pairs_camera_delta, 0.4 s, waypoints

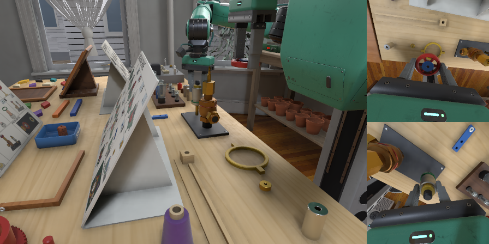R 53 -124 869, 1 92 40, -85 -20 48, 40. L 131 -129 484, 1 92 39, -20 -38 90, 59. Base. Camera 344, 0 -92 -40

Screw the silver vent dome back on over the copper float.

R: position x=-1 y=+2 z=+2 rotation rx=+0.0 ry=+34.6 rz=+15.0 grip=-10 | L: position x=+0 y=+0 z=+0 grip=-10 | base forward=+0 left=+0 turn_left=+0.0
